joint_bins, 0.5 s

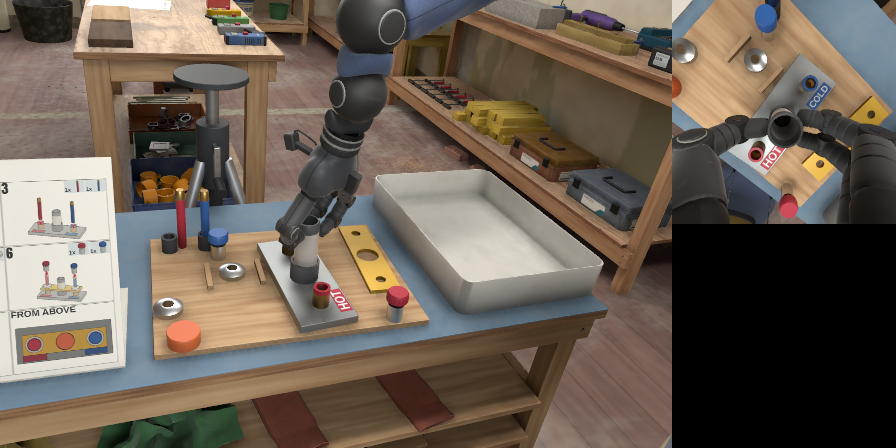R joints 99 23 -114 110 -64 -15 -113, 745 -20 111, 27 5 -96, 31 -95 4, 29, tips 0 -28 158, 15 24 160, -15 25 161. Torso joints 646. Camera 131 467 582, 65 -58 -50, -62 -78 9

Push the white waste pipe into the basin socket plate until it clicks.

123 126 124 124 134 124 125 25 128 128 127 128 128 128 128 129 129 128
